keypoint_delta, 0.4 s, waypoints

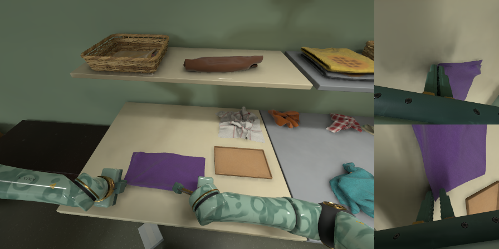R 58 566 200, 4 89 45, 9 -45 89, 13. L -248 567 231, 5 89 46, 10 -46 88, 2. Base. Head 6 46. Camera 1405, 0 72 70, 100 0 0

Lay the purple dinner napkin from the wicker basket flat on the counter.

R500488503497510477501496512 L499489503503490521498514469 B500500500
